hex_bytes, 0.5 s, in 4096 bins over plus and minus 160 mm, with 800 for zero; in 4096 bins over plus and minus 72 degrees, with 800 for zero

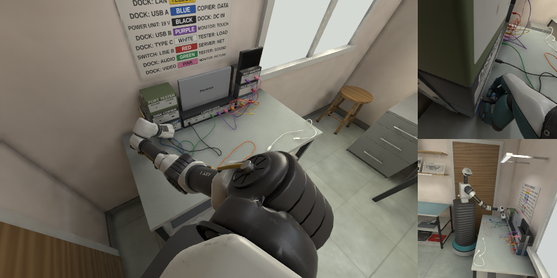R -236 666 614, -30 90 32, 87 11 49, 6, tips 14 32 107, 18 60 109, 7 45 62, -10 43 56, -22 42 51. Base. Head -56 48. Camera 1496, 1 75 66, 100 -1 0

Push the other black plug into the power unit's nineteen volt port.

70B7ED7D8800800800F0D8188127EF7FF8107F38007F384E8027E28517FA7E783F7FC8027FF800800
